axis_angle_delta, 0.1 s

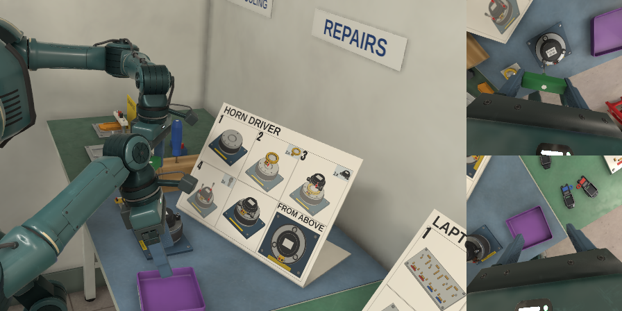R 407 -333 146, 32 -10 -94, -15 -99 5, 85. L 408 -50 176, 0 0 -100, -48 -88 0, 75. Base. Camera 293 -1089 707, 25 87 -42, 97 -24 9

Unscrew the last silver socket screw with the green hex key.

right position: 0.0 0.0 0.0
left position: 0.0 -0.1 -0.4; rotation: 0.00 0.00 1.00 24.8; gripper: 6.6
base: 0.0 0.0 0.0
